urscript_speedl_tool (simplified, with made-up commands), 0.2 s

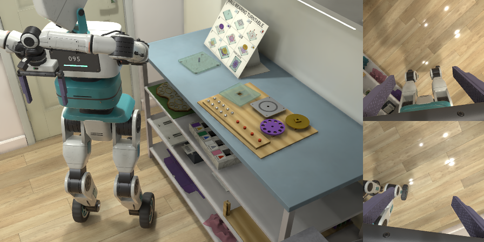R -858 997 1420, 0 100 0, -99 0 12, 128. L -516 919 1331, 0 100 0, -99 0 12, 128. Base. Camera 1194, -1 61 79, 100 2 0

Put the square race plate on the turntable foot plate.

right: speedl(in_tool([0.000, 0.000, 0.000, 0.00, 0.00, 0.00]), a=5)
right: rq_move(0)
left: speedl(in_tool([0.000, 0.000, 0.000, 0.00, 0.00, 0.00]), a=5)
left: rq_move(0)
set_base([0.002, 0.000, 0.01])
